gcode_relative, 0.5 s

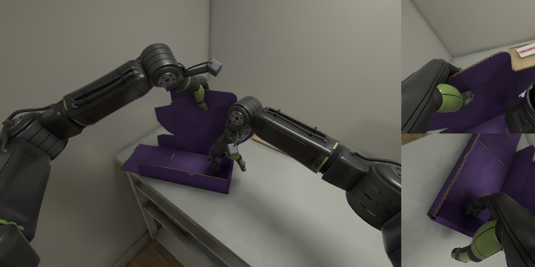R 517 49 49, 8 -41 -91, 10 91 -40, 68, tips 16 5 125, 23 85 125, 6 92 125, -10 41 63, -21 39 57. L 571 153 220, 15 -23 -96, -99 -4 -15, 0, tips 16 -52 121, 21 -64 124, 4 -64 124, -12 -64 121, -27 -88 110. Base. Head 17 39. Camera 103 26 522, 74 22 -63, 29 -96 0

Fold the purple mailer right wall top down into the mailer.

T1 G91 G1 X1.1 Y4.0 Z-6.0 A-0.3 B-0.6 C0.0 S54.3
T1 M100 (thumb) 0.0 5.5 -1.3
T1 M100 (index) 0.1 -5.1 -0.1
T1 M100 (middle) -0.1 -6.2 -1.0
